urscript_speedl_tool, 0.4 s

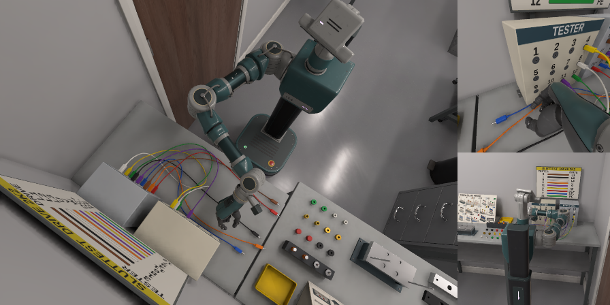R 62 924 -4, 16 80 -57, -97 3 -23, 9, tips 15 29 124, 15 64 126, 6 43 74, -10 40 66, -21 39 59. Base. Camera 1003, 6 95 29, 100 -6 0

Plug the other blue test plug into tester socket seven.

speedl(in_tool([0.062, -0.043, 0.130, 0.44, -0.02, -0.69]), a=5)
rq_move(231)
set_thumb([0.000, 0.000, 0.000])
set_index([0.000, 0.000, 0.000])
set_middle([0.000, 0.000, 0.000])
set_ring([0.000, 0.000, 0.000])
set_little([0.000, 0.000, 0.000])
set_base([0.000, 0.000, 0.000])
